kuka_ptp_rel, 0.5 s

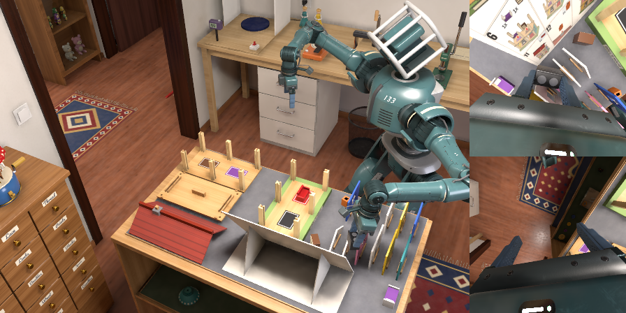R joints 123 58 -104 111 -69 97 -117, 400 -257 257, 0 1 -100, 18 98 0, 110. L joints 114 81 -110 97 -86 82 0, 449 464 165, 20 -5 -98, -26 -97 0, 47. Torso joints 394. Base. Camera 1044 1362 1419, -17 -74 -65, -96 28 -6

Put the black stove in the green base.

L: PTP_REL {A1 -3.39, A2 -10.20, A3 -1.33, A4 4.09, A5 3.23, A6 -6.23, A7 -5.75}
L: GRIP(41.0)
